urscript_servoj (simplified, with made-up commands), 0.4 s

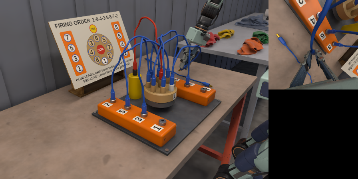R joints -18 27 -31 125 62 38 141, 474 19 909, 22 29 -93, 35 87 35, 16. Torso joints 363. Base. Camera -32 1007 1311, 58 -68 -45, -76 -65 0
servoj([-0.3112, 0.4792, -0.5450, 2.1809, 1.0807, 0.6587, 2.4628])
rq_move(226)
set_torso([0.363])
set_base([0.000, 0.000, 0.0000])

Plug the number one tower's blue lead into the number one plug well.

servoj([-0.3826, 0.2680, -0.6374, 2.1561, 0.7193, 0.8641, 2.5036])
rq_move(255)
